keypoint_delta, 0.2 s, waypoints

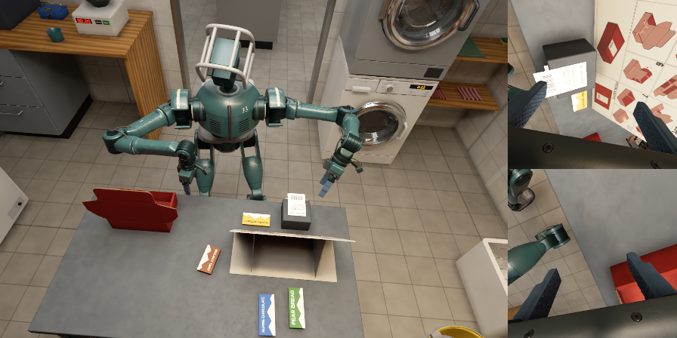R -217 1058 799, 0 100 1, -21 1 -98, 84. L 316 974 734, -38 85 -36, -25 -47 -85, 110. Base. Camera 1194, 3 76 64, 100 -4 0

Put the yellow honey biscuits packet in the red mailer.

R500500500 L500500500 B516535510
